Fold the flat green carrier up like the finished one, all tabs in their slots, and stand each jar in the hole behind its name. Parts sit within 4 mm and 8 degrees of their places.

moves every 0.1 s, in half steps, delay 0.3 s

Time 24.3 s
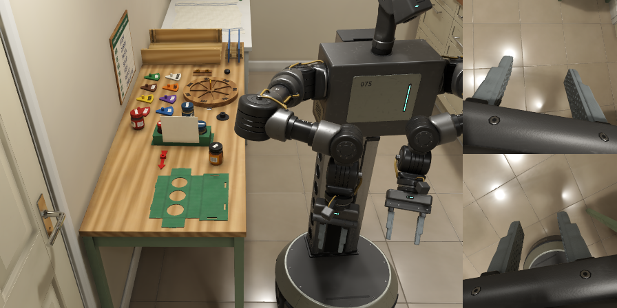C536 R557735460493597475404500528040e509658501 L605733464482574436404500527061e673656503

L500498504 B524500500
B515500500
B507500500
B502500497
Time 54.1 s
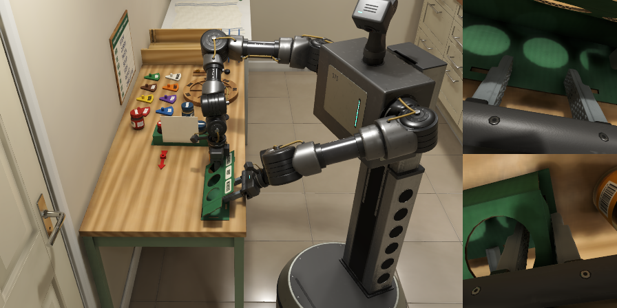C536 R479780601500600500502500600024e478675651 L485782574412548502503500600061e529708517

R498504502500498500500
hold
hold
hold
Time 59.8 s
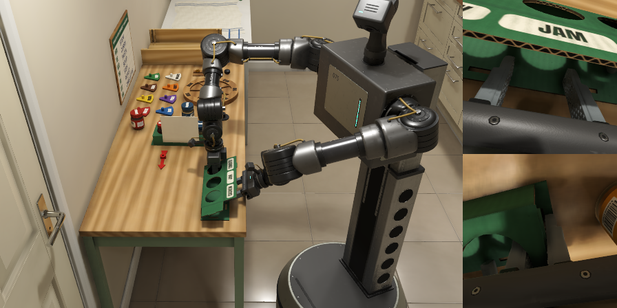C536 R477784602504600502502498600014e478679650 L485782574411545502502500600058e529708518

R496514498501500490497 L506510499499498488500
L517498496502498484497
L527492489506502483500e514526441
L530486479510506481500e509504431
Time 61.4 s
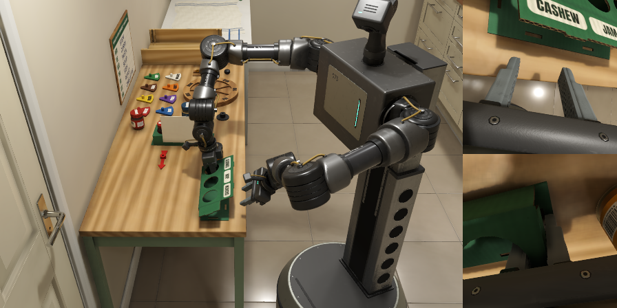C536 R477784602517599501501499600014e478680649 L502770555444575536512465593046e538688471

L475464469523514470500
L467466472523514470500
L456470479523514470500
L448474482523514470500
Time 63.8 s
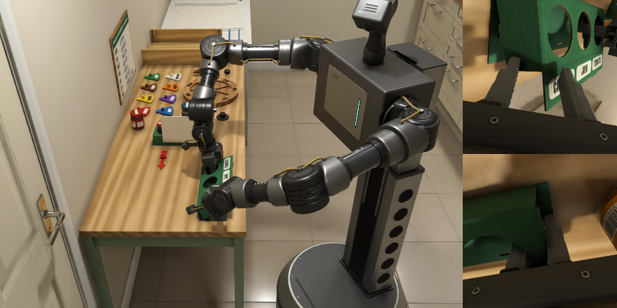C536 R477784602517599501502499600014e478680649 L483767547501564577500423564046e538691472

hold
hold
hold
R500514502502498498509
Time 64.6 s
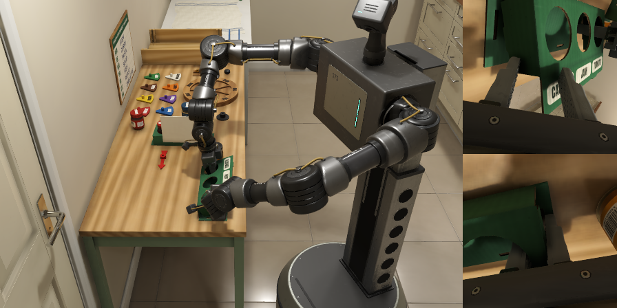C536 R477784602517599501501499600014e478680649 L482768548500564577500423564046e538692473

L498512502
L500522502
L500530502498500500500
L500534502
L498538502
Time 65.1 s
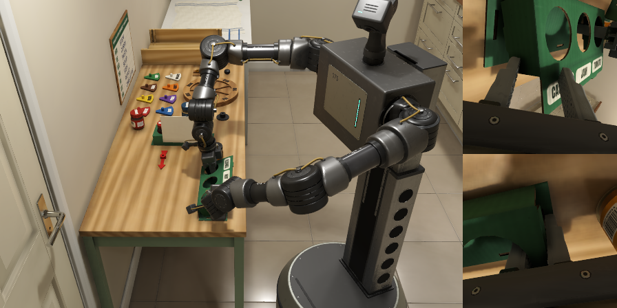C536 R477784602517599501501498600014e478680649 L482768548500564577500423564046e538693473

R500514500500500498509 L498532502
L500524500
hold
L498508500
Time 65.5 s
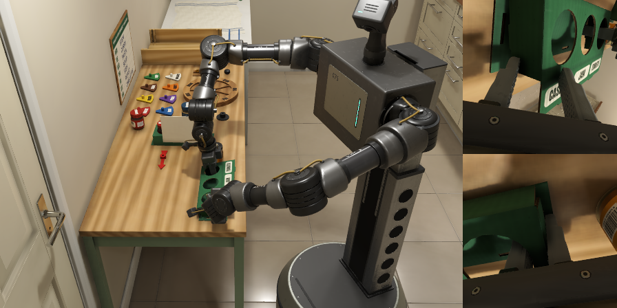C536 R477784602517599502501498600015e478680649 L483772548500563577500423563046e538696474

hold
hold
hold
hold
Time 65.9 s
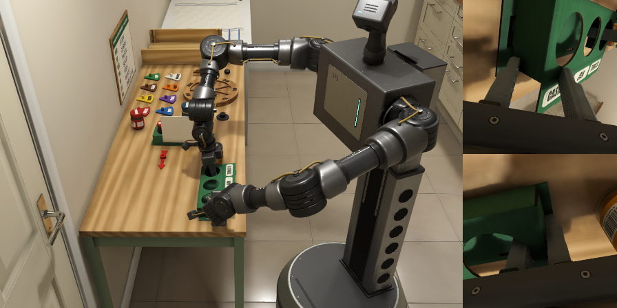C536 R477784602517599501501498600014e478680649 L483775548500564577500423564046e537697475

R500514500502500500508
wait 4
L496504500496500500500
L496504498492500499500
L496508498
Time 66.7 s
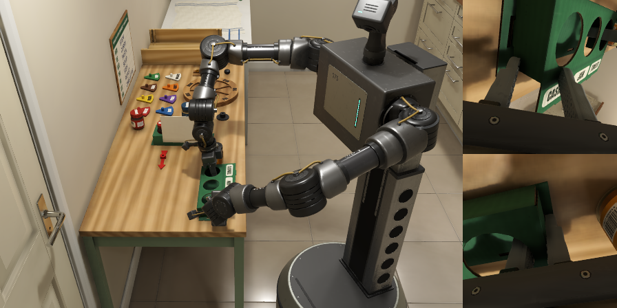C536 R477784602516599501501498600014e478680649 L483775548500564577500423564046e537697475

L498510500
L498512500498498500500
L498514500
hold
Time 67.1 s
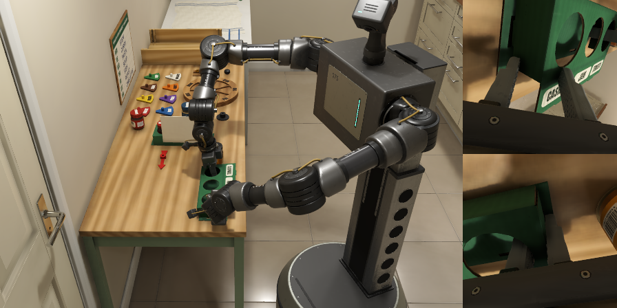C536 R477784602516599501501498600014e478680649 L483775548501566575500425566046e537695476

hold
L496510500
hold
hold
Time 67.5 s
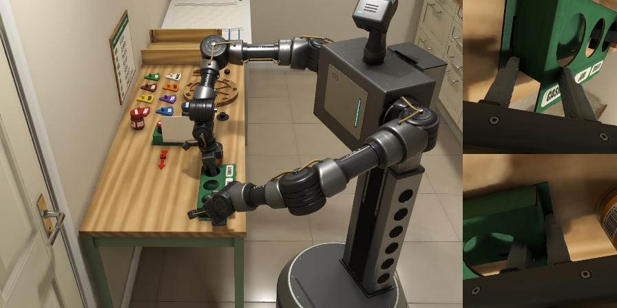C536 R477784602516599502501498600014e478680649 L483775548500566575500425566047e537696475

L496510500
L496510500
hold
hold
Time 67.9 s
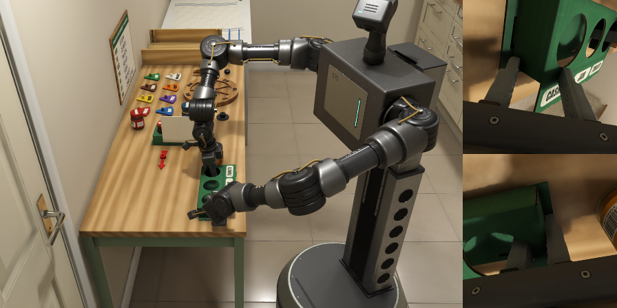C536 R477784602516599502501498600014e478680649 L483776548500566575500425566046e537696476

hold
L498510500
hold
hold
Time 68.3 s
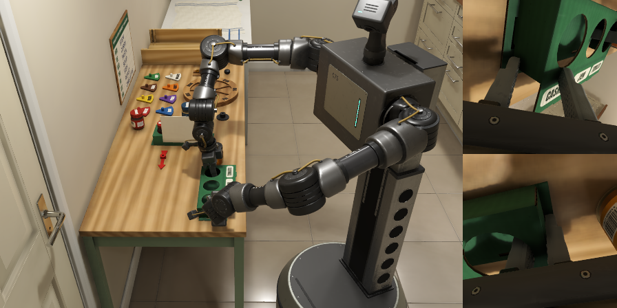C536 R477784602516599502501498600014e478680649 L483776548500566575500425566046e537696476

L496502500500500500500
hold
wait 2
L498502500500500500500
hold
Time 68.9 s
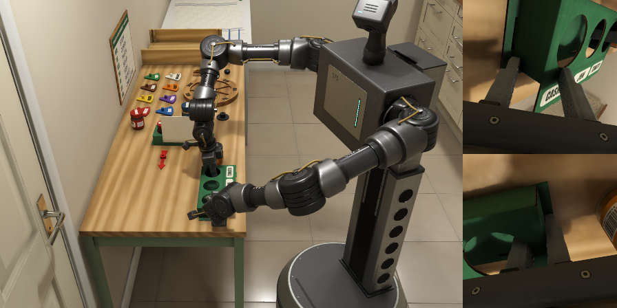C536 R477784602516599502501498600014e478680649 L483776548500566575500425566046e537697476

hold
hold
hold
R500514502500500498490 L498502500500500500505
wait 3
R500514502502498498500 L496496496498500498500
L497488488496498498500
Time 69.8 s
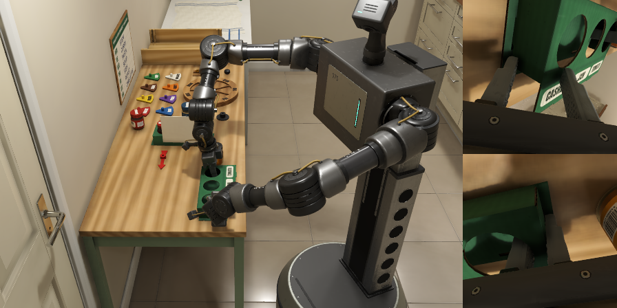C536 R477784602516599501501498600014e478680649 L483776548500566575501425566051e537697476

L496482485495492493500
L497484488495482489500
L497486492494474483500
L497488492492470479500
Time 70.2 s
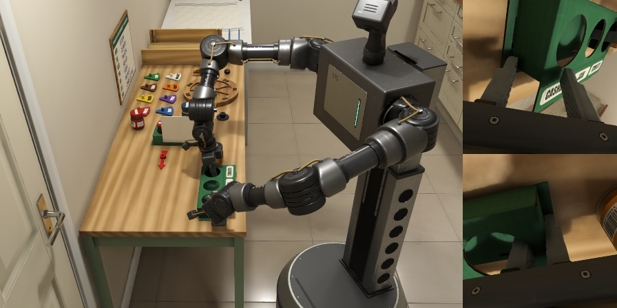C536 R477784602517599501501499600013e478680649 L483775548500566575500425566051e537695475

L495488491490468477500
L495488491491468475500
L497486494490466477500
L497488494490468477500
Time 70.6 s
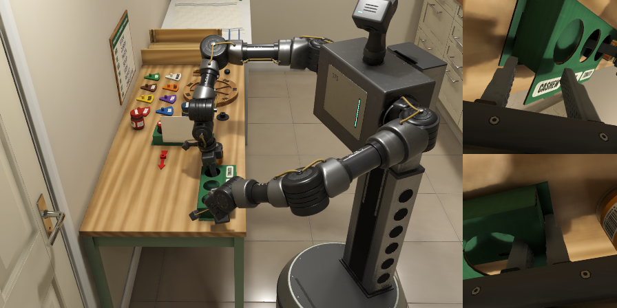C536 R477784602517599501501499600013e478680649 L482772545496570571482429569051e538693472

L498488496490468477500
L498488498490468477500
L500488502488466477500
L500490504488466477500
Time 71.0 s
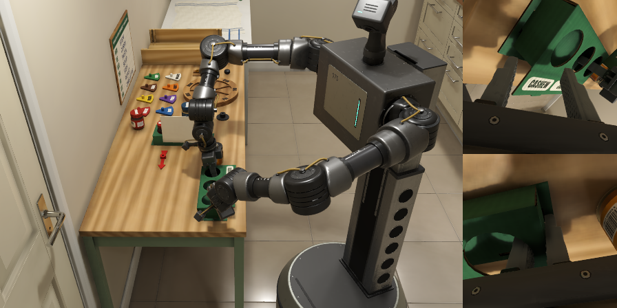C536 R477784602517599501501499600013e478680649 L482769544492576565456439566051e539690470

L499492508490468477500
L501494508490468477500
L501496510490468477500
L503496514490466477500
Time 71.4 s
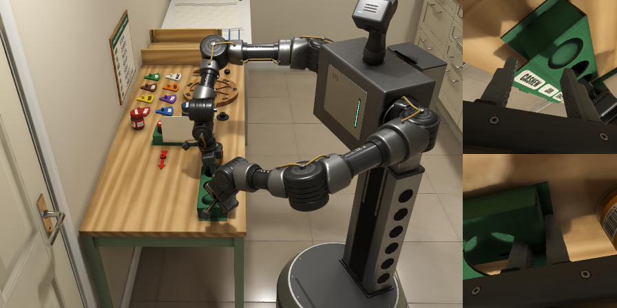C536 R477784602517599501501499600013e478680649 L482766544490582557433452557051e538687471

L502500516490466477500
L504500519490466477500
L504504519490468477500e480488536
L504506519490468477500e480490538
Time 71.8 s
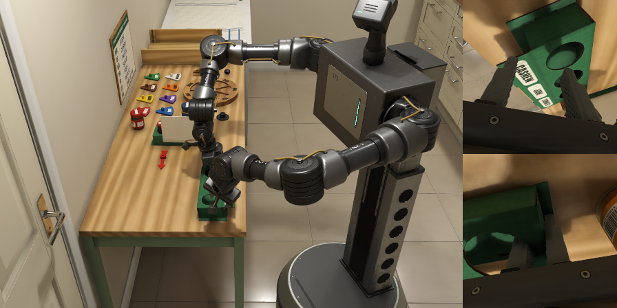C536 R477784602517599501501499600013e478680649 L483765546491587549416467543051e536686475

L502510518490468477500
L504514519490466477500
L502514516490470479500
L503514514492476483500
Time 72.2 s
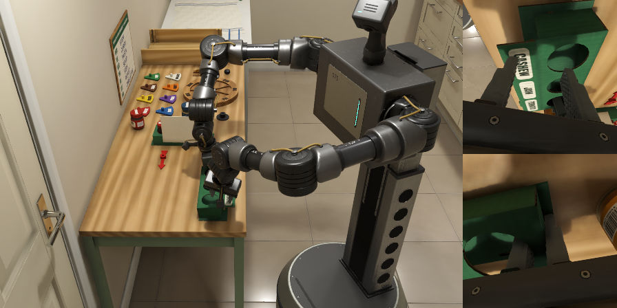C536 R477784602517599501501499600013e478680649 L484765549495591542404483524051e533684481

L499510510495486489500
hold
L498504500500498498500
hold
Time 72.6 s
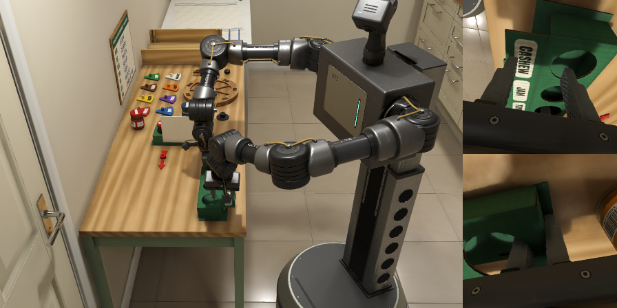C536 R477784602516599501501499600013e478680649 L485767553500594535400498505051e530685489

hold
hold
hold
L496502500
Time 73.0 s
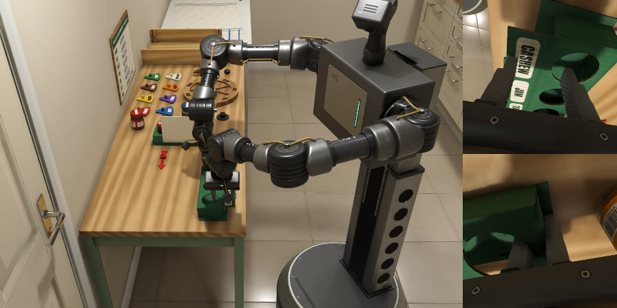C536 R477784602516599501501499600013e478680649 L486768553501594535400500502051e529686490

L494502499
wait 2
L498502500
hold
L498504500500500500489
L496516504498502500500
L495528508
L497536512
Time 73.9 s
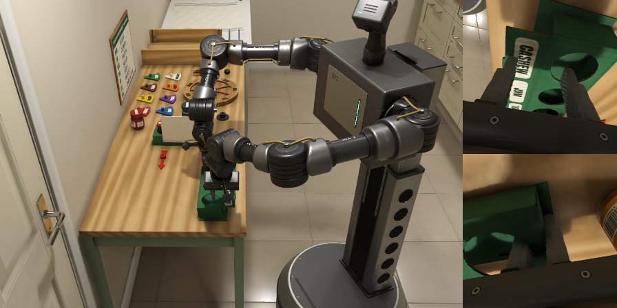C536 R477784602517599501501499600013e478680649 L485768553501594535400500502051e529686491

L499536512
L500542516
L502548520
L504550521
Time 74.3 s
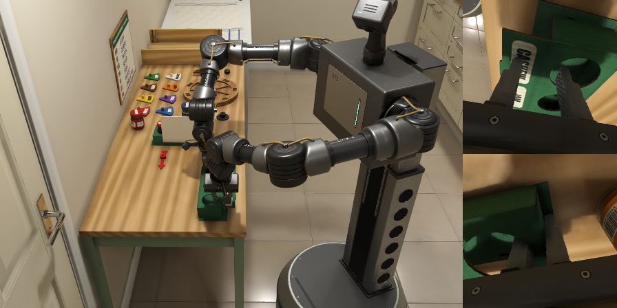C536 R477784602516599501501499600013e478680649 L485772554501594534400500503040e529688493

L502546516
L499532510
hold
L496508502
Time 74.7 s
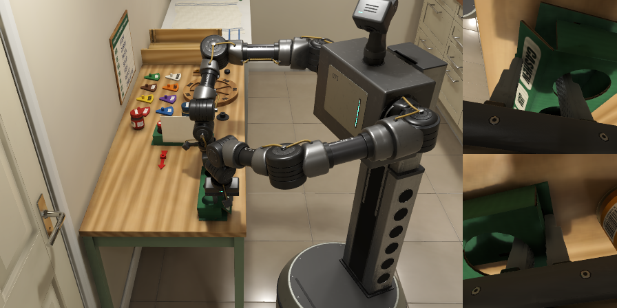C536 R477784602516599501501499600013e478680649 L486778556502594533400501503040e528692496

hold
hold
L494504501500500498496
L492504501500500496500
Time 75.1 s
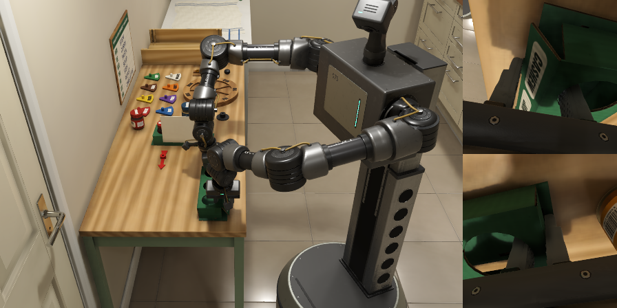C536 R477784602516599501501499600013e478680649 L486781558502594534400501503040e528694497

L490502501501500494496
L490502501501500494500
L490500501500498496496
L490500501500498496500
L490500501501498494496
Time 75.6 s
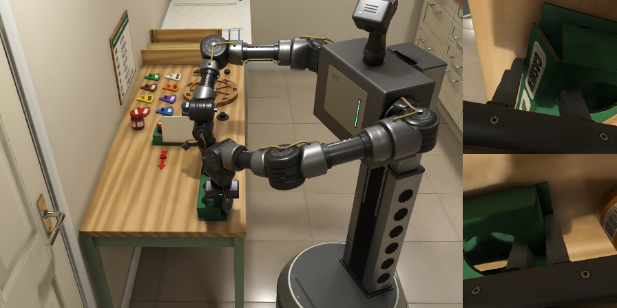C536 R477784602516599501501499600013e478680649 L486781558505594534400504503037e528694499

L488500501
L490500501500500498496
hold
L494500501500498500496
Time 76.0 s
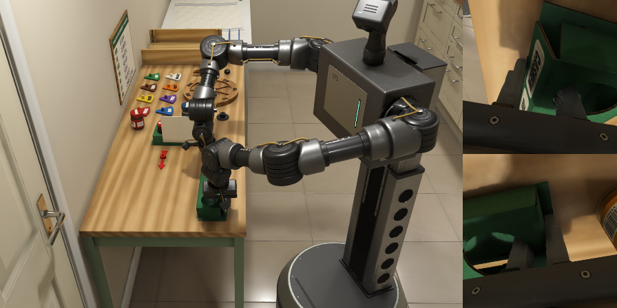C536 R477784602516599501502498600013e478680649 L485781558509594533400508503031e527694503

hold
L496500502502500502496
L496500502502500502500
L496500500502500502496
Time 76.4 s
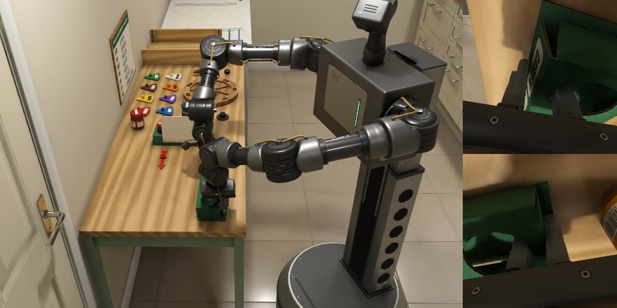C536 R477784602517599501502498600013e478680649 L484781558510594533401510503025e527694505

hold
L498500500500500500496
L498498500500500500490
L498500500500500502491
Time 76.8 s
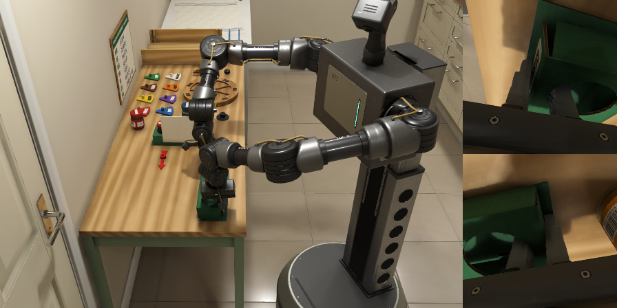C536 R477784601516599501501498600013e478680649 L484781558510594534400510502020e527694505

L498500500500500502493
L498500500500500502493
L498500500500500502493
hold
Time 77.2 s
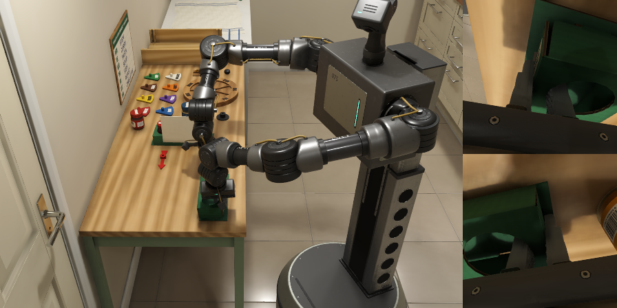C536 R477784601517599501500499600013e478680649 L484781558510594534401510502015e527694505

hold
R498502500500500500500
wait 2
R500502500
hold
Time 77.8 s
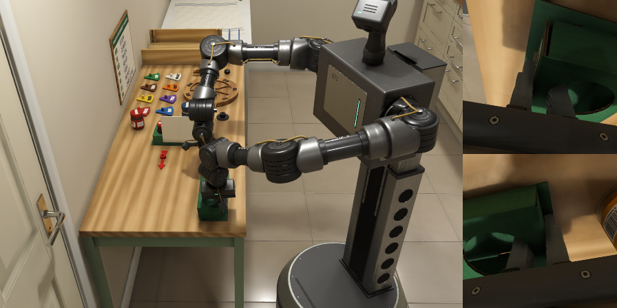C536 R477784601516599501500499600013e478680649 L484781558510594534400510502015e527694504

R500500500
L498500500500500500500
hold
L500500500
